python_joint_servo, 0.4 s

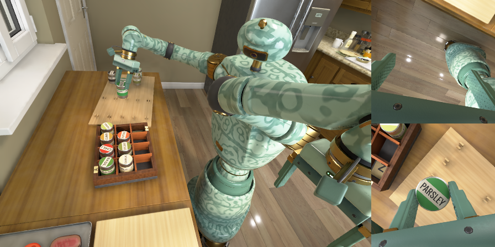R joints 88 66 -54 106 -127 111 -34, 534 -333 179, 30 22 -93, 58 -81 0, 46. L joints 126 -14 64 102 -4 149 18, 348 452 339, 0 0 -100, 0 -100 0, 110. Torso joints 241. Base. Camera 651 509 649, -39 -68 -63, -91 40 13
right.servo_j([1.530, 1.150, -0.947, 1.841, -2.215, 1.945, -0.601])
right.gripper.move(0.046)
left.servo_j([2.206, -0.240, 1.113, 1.780, -0.065, 2.606, 0.313])
left.gripper.move(0.110)
torso.move(0.241)
base.move(0.000, 0.000, 0.000)

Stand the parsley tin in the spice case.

right.servo_j([1.590, 0.898, -1.015, 1.855, -2.343, 1.983, -0.392])
right.gripper.move(0.036)
